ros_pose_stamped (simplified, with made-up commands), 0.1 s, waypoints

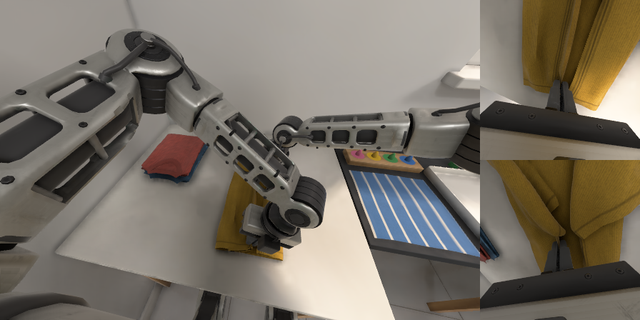R 451 18 23, 0 31 -95, -2 -95 -31, 2. L 266 7 23, 1 31 -95, -1 -95 -31, 4. Base. Camera 120 14 438, 70 12 -70, 17 -99 0
right_pose: {position: {x: 0.4505, y: 0.0179, z: 0.0233}, orientation: {x: -0.988, y: 0.010, z: 0.000, w: 0.156}}
right_gripper: {position: 0.0024}
left_pose: {position: {x: 0.2657, y: 0.0071, z: 0.0231}, orientation: {x: -0.987, y: 0.008, z: -0.003, w: 0.158}}
left_gripper: {position: 0.0036}
base: {forward: 0.0000, left: 0.0000, turn_left: 0.000}

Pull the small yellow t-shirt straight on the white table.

right_pose: {position: {x: 0.4506, y: 0.0186, z: 0.0239}, orientation: {x: -0.988, y: 0.010, z: -0.001, w: 0.153}}
right_gripper: {position: 0.0164}
left_pose: {position: {x: 0.2657, y: 0.0077, z: 0.0238}, orientation: {x: -0.988, y: 0.009, z: 0.001, w: 0.153}}
left_gripper: {position: 0.0156}
base: {forward: -0.0005, left: 0.0000, turn_left: 0.000}
